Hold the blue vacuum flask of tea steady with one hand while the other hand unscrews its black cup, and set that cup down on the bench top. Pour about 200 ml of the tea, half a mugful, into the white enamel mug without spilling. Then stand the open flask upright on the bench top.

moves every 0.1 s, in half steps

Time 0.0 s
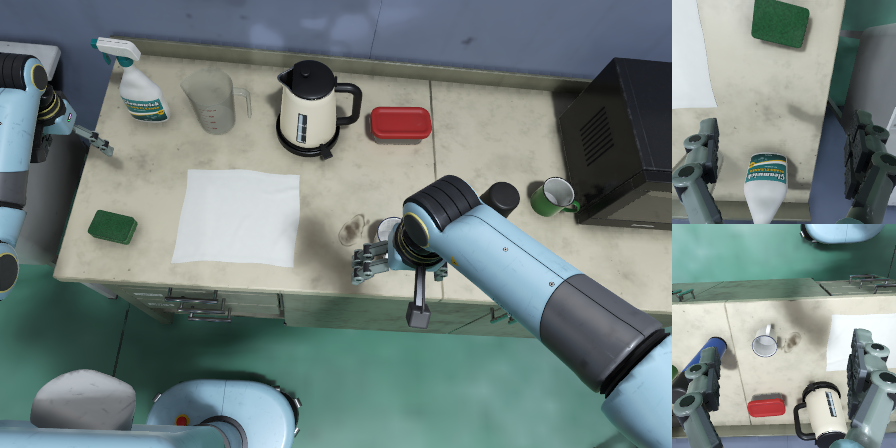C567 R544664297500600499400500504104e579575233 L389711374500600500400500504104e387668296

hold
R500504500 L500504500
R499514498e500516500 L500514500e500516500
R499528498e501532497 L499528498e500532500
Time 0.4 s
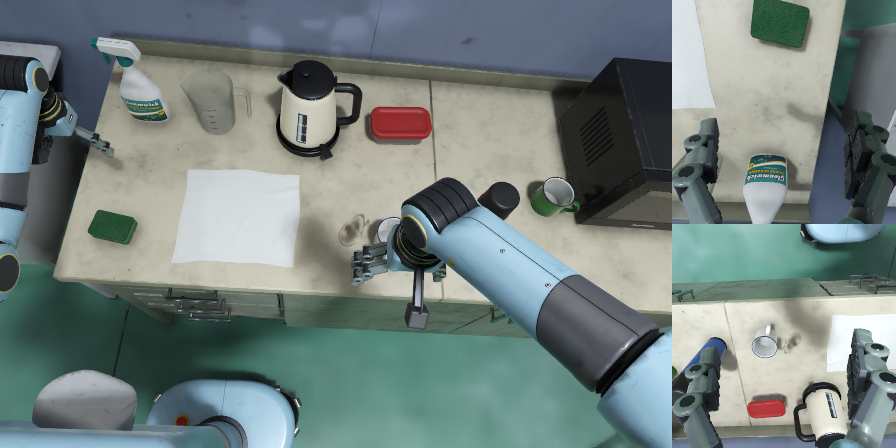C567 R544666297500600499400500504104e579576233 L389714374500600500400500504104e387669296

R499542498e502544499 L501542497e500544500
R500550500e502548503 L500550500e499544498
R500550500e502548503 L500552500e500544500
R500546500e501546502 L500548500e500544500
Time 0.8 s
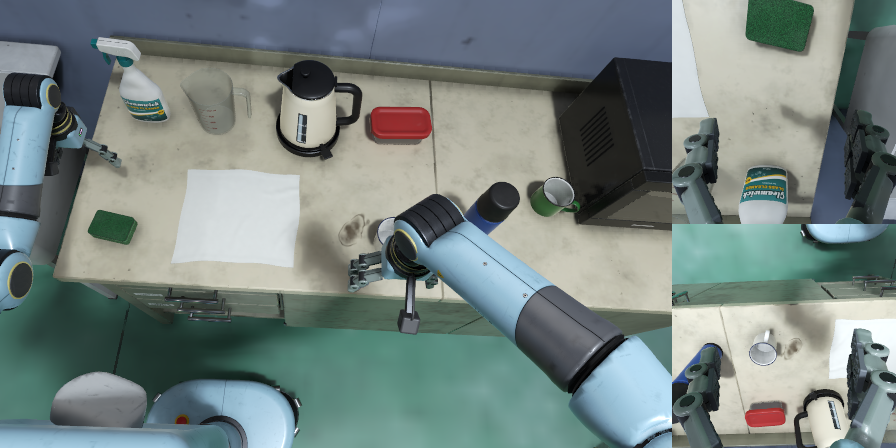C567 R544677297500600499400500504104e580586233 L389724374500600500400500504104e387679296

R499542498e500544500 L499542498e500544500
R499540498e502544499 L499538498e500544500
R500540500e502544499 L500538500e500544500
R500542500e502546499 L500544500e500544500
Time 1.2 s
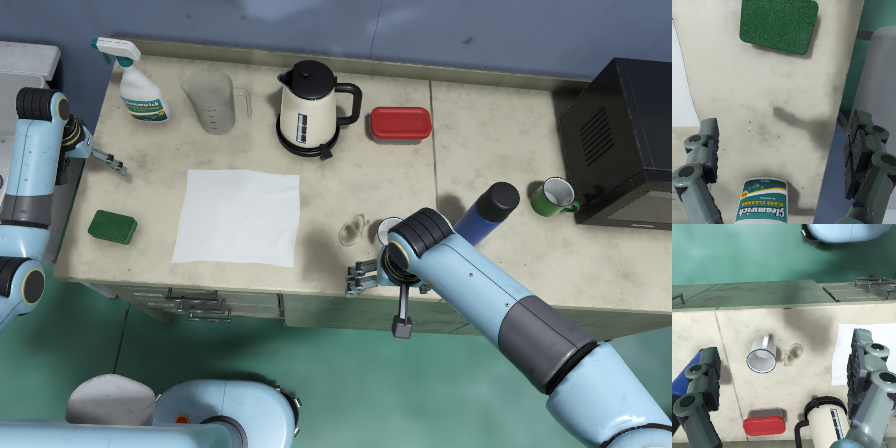C567 R544686297500600499400500504104e580596233 L389734374500600500400500504104e387688296

R500542500e502546499 L500542500e500544500
R499540498e502546499 L499540498e500544500
R499532498e501542497 L499532498e501542502
R500520500e499532494 L500520500e501534502
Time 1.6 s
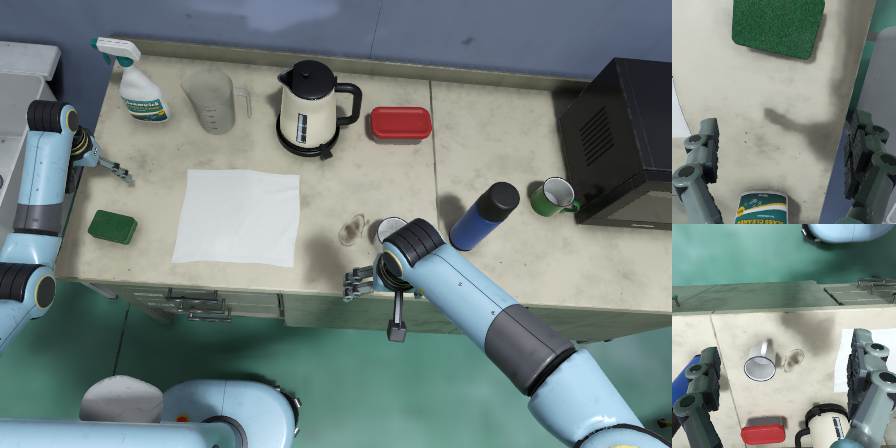C567 R544694297500600499400500504104e580606233 L389742374500600500400500504104e387698296

R500506500e500514496 Le501514502
hold
hold
L501502497
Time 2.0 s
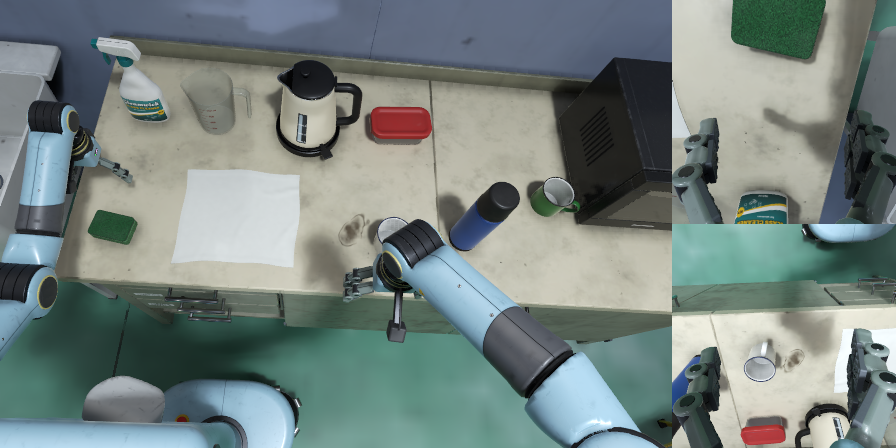C567 R544694297500600500400500504104e580607232 L389742374500600500400500504104e387699296

hold
R501502502501506502500
R502504508500518507500
R504508519498534513500
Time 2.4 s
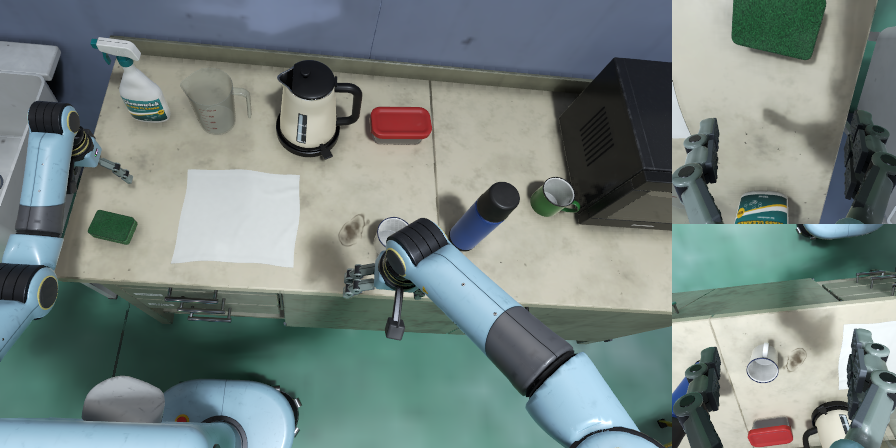C567 R545695298496600499401496513104e581608232 L389742374500600500400500504104e387699296

R506514531499554519500
R509518539498570524500
R512522544496580530500
R515524549494588534500
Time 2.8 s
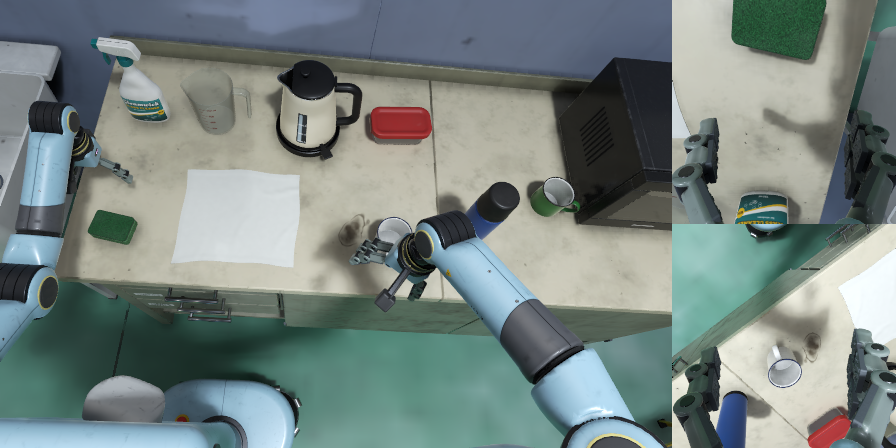C567 R547699307478597504424480562104e584615234 L389742374500600500400500504104e387699296

R514526552492590535500
R514528552492590537500
R511530551492588537500
R510532550493588539500
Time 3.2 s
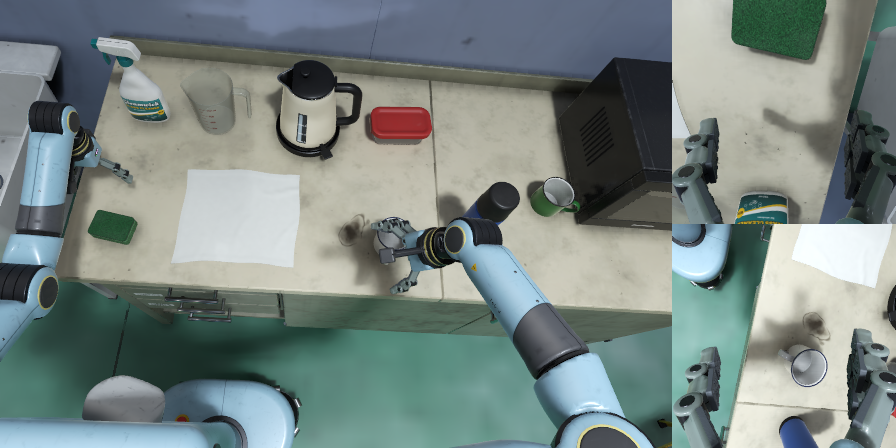C567 R550705318459589519486474595104e587625235 L389742374500600500400500504104e387700296

R510532550492588542500
R510530550492586546500
R510530550490584547500
R509528548491584549500
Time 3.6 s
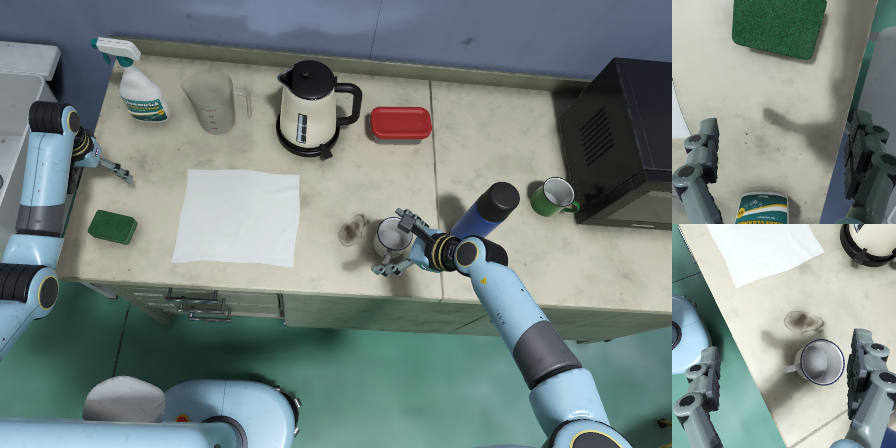C567 R552712329450576542554489584104e590636232 L389742374500600500400500504104e387699296

R510524545493582552500
R512520541495580556500e506574471
R517518537494578557500e503564473
R515514533495574559500e500540484
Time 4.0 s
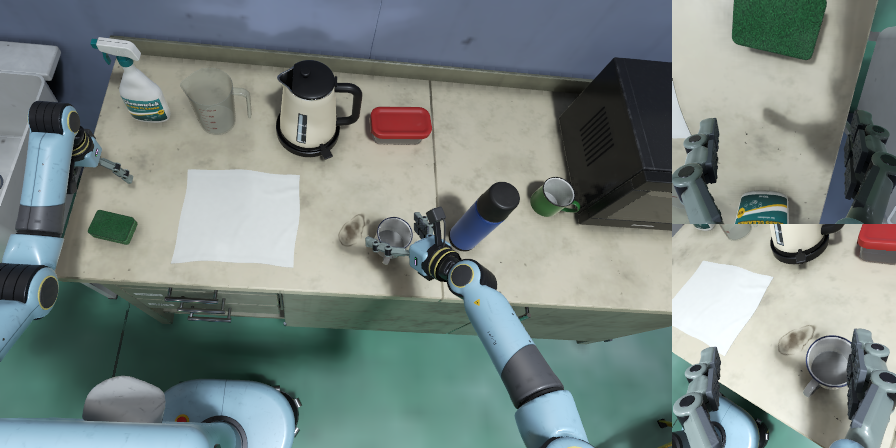C567 R556717337455558567589524539104e591650227 L389742374500600500400500504104e387699296

R515510526498568557500e500516493
R518508519498560552500e499516491
R518506511499544538500
R512502505500526523500
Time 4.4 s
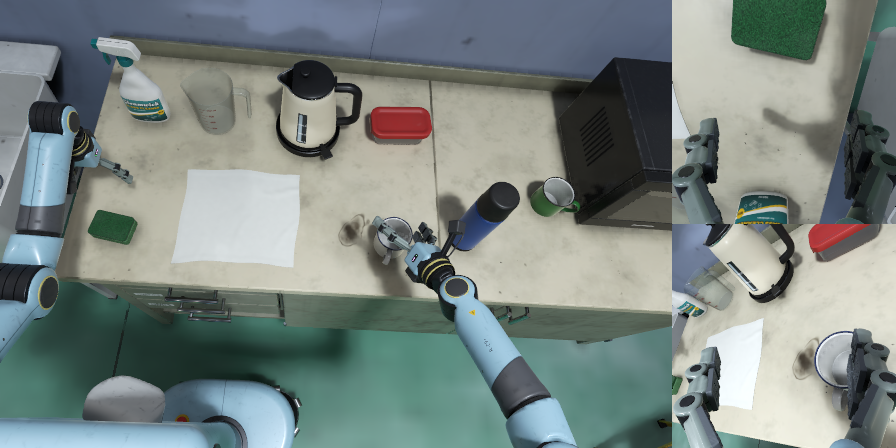C567 R559719341467547582584554503104e591655225 L389742374500600500400500504104e387700296

R505498501502516515500
R503498501501512513500
R504500502500512512500 L499500498
R505500501500514512500
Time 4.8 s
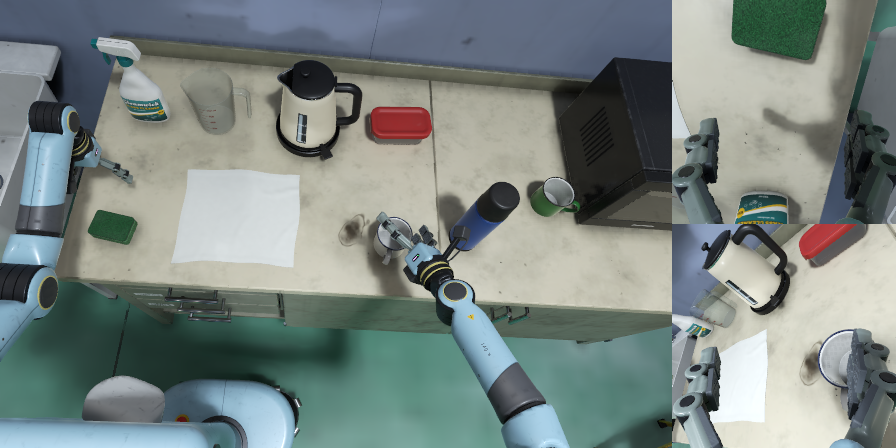C567 R561719342471543585578563495104e591658223 L389742374500600500400500504104e387699296

R505502501501514513500
R505502501501512513500
R508500502501514513500
R508500502501514513500
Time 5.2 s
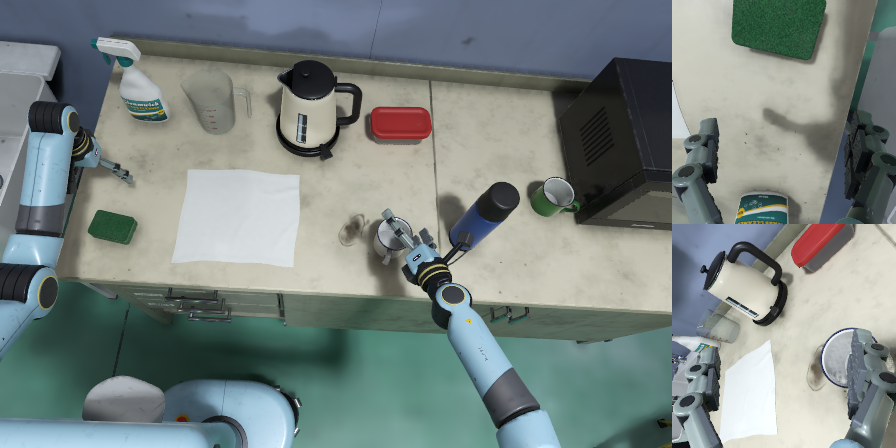C567 R562719342475540588570570488104e590662221 L389742374500600500400500504104e387699296

R510500501500518521500e500506496
R515500498501526530500e500504496
R520498498503534537500e498508492
R522500499504536539500e495522487
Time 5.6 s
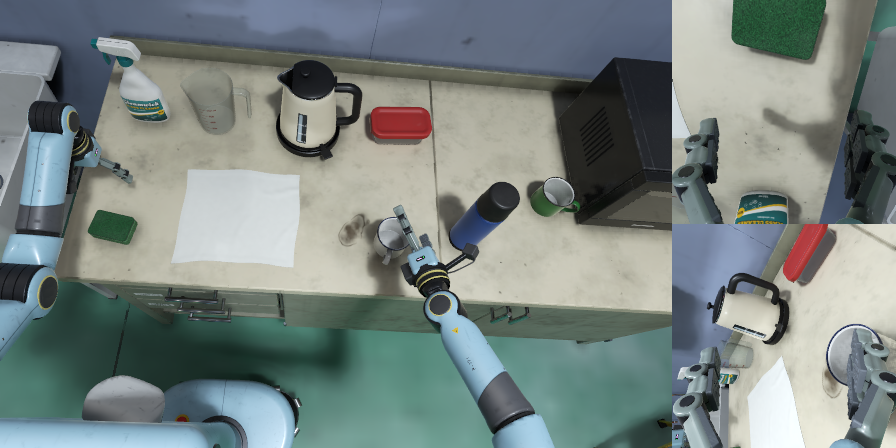C567 R566719342485535593550584477104e590664220 L389742374500600500400500504104e387699296

R530504496506542550500e492534482
R542504492508554565500e490542478
R549508488510560573500e485546474
R553510483512560576500e485546478
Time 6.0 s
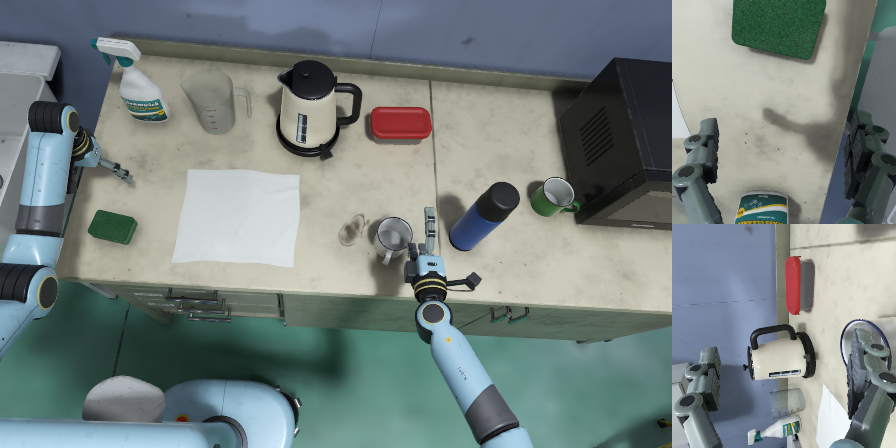C567 R575721340508528596494596473104e588672215 L389742374500600500400500504104e387699296

R554514482516558579500e484546480
R556518481517556578500
R558524480520556579500
R559526482522554578500
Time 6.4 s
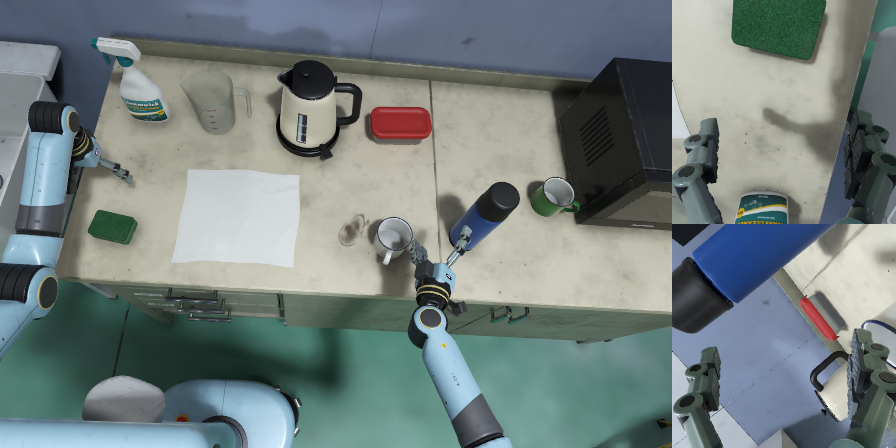C567 R587725337532527591434576501104e584681212 L389742374500600500400500504104e387699296

R556530486523552579500
R556534489524550578500
R551534492526546573500
R543532494525540567500
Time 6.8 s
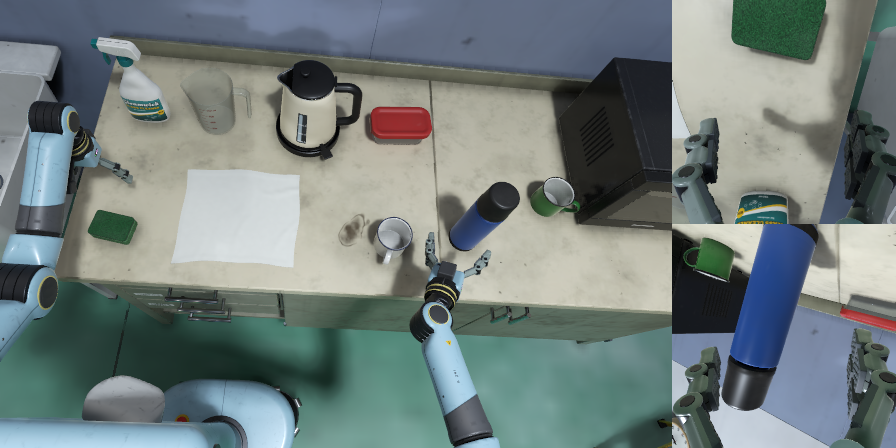C567 R599733335546534582412526539104e580690212 L389742374500600500400500504104e387699296

R533526497519532553500
R522518499515522538500
R512510500509512520500
R503502498504504507500
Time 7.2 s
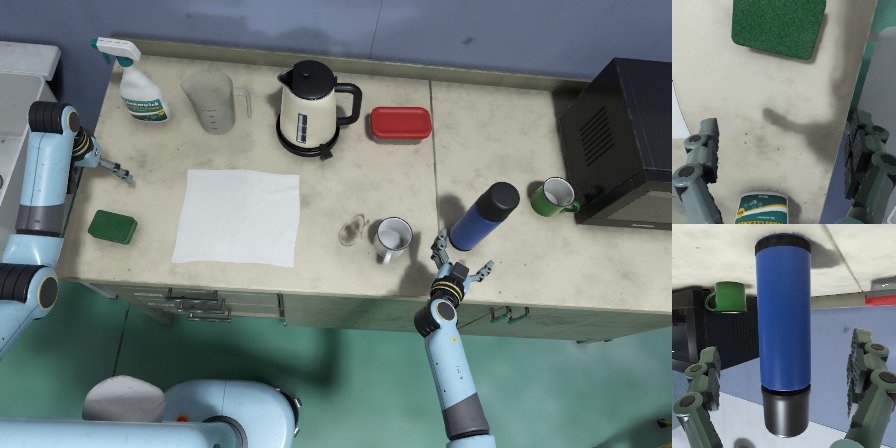C567 R603736335549537579415500553104e578693213 L389742374500600500400500504104e387699296

hold
hold
R507504508
R515508519
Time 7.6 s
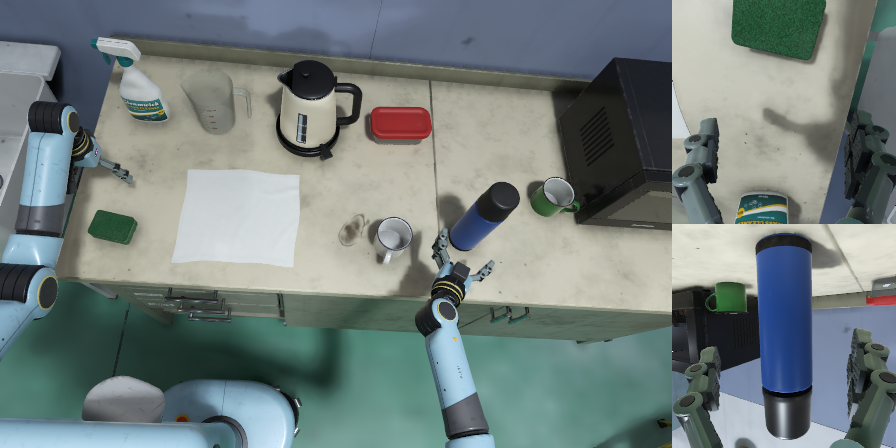C567 R604737336549537579415500553104e578694213 L389742374500600500400500504104e387699296

R523512533498502501500
R529514541
R533518548
R532520551
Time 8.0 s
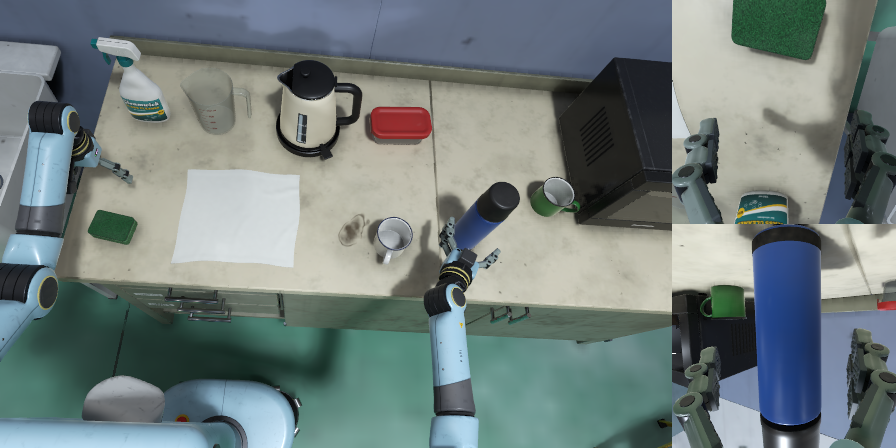C567 R611741345549538578415500553104e572703221 L389742374500600500400500504104e387699296

R529520550
R524518546
R518514536
R514510529
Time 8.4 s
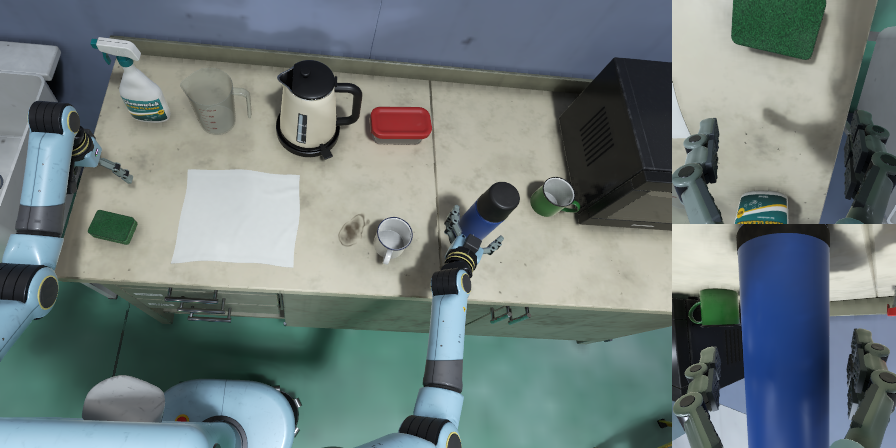C567 R616744354549538578415500553104e565709233 L389742374500600500400500504104e387699296

R511508519
R507506512
R503502505
hold
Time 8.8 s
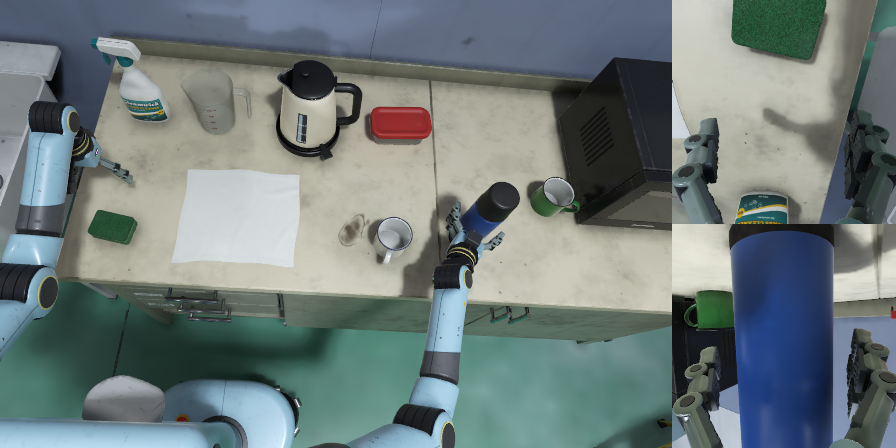C567 R617746357549538578415500553104e563710238 L389742374500600500400500504104e387699296

hold
R499498498500498500460
R500498500500498500460
R500498500500500500460
R499500498500502500460
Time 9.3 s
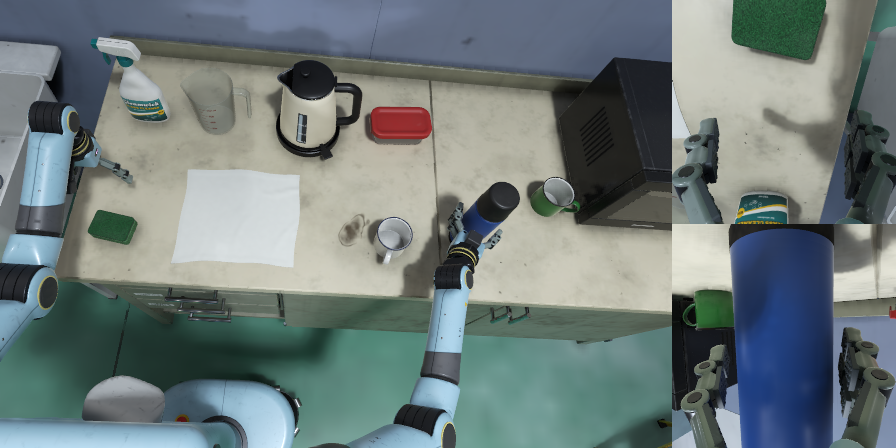C567 R617745357549538579415500553087e564710238 L389742374500600500400500504104e387699296

R499500498500500500460
R499500498500500500460
R501500497500500500490
R502500499500500500490
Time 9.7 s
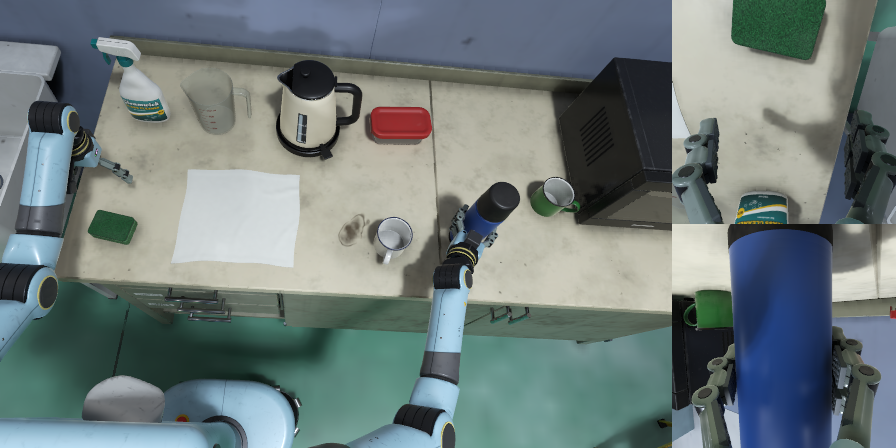C567 R617745357549538578415500553072e563710238 L389742374500600500400500504104e387699296

R500500500500500500490
hold
hold
hold
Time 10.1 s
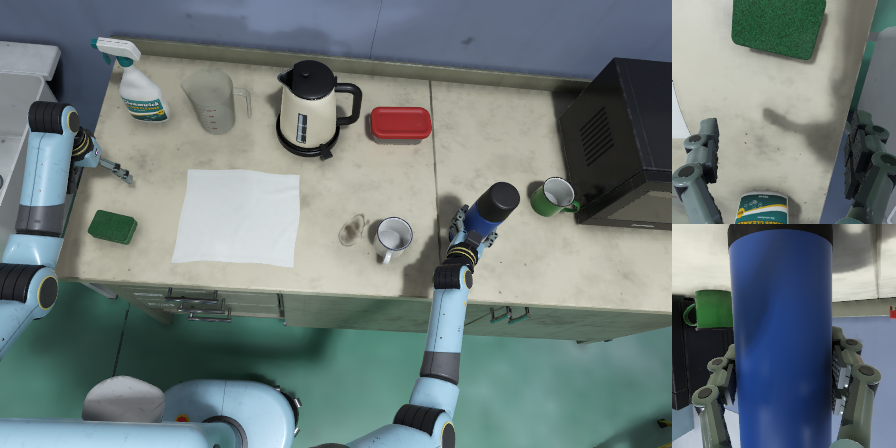C567 R617745357549538578415500553072e563710238 L389742374500600500400500504104e387699296

R502490499 L504494502500508500500
R502478499 L509490504500516500500
R498458501 L516482507501528497500
R489442502502498499500 L519478510501536497500
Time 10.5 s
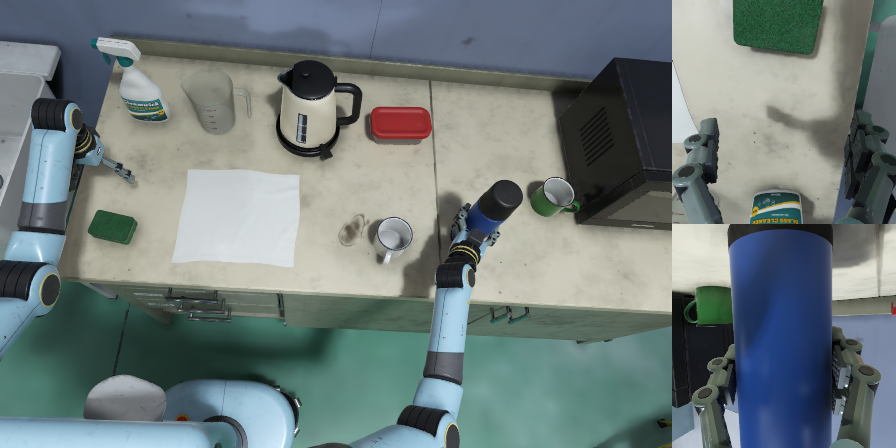C567 R617742357549538578415500553072e565709237 L391740375500600500401500515104e388698297

R476428502502494499500 L521472513501544497500
R464424505502488499500 L526472513501548497500
R443426510502482499500 L528468512502550499500
R425432514502478499500 L527468510502552499500
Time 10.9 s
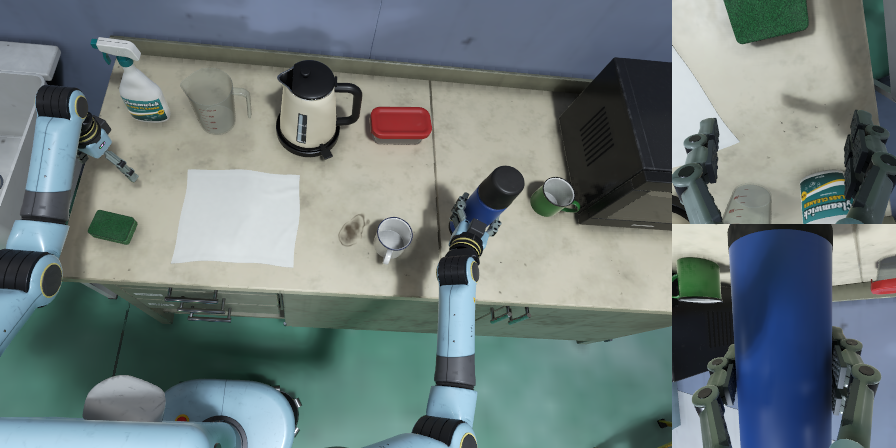C567 R610728358543538582411500546072e571703233 L397734378502600500412502548104e391692300

R410440515500476500500 L527468510501552497500
R401452516501472502500 L527468510501552497500
R393462515501470502500 L527468510502550499500
R393468515500468500500 L526466508503550498500
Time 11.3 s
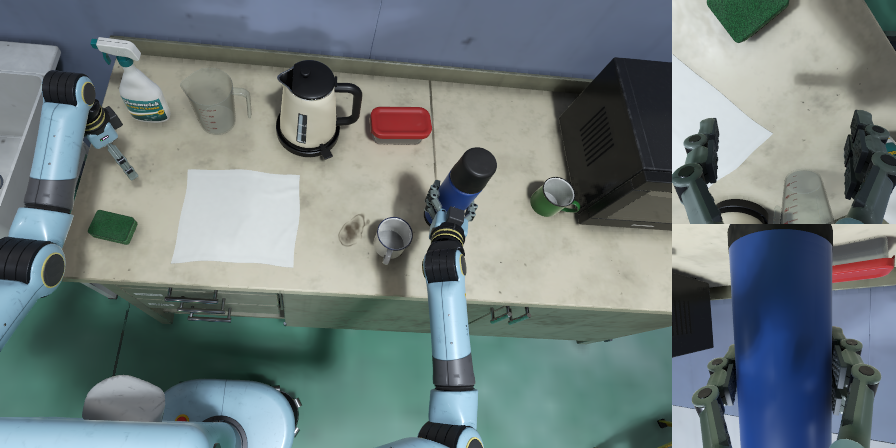C567 R589719362526539588404500529072e572702231 L403728381503600499437502578104e394686303

R391474515502468499500 L526466508503552498500
R387480517503468501500 L526468506502552499500
R387486517501468502500 L526466506502550499500
R389490516501468502500 L526466506502550499500
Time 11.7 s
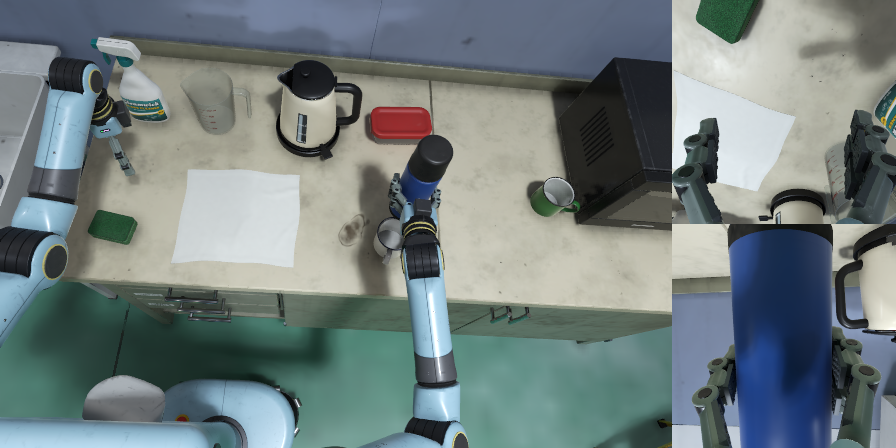C567 R566716365506539592400500506072e567708234 L409721383504600499472502596104e397681305

R388492514503468501500 L526464506502552499500
R387496512500468500500 L527464503502552499500
R388500514501468502500 L526466501503552498500
R388504514501466502500 L524466502504550500500
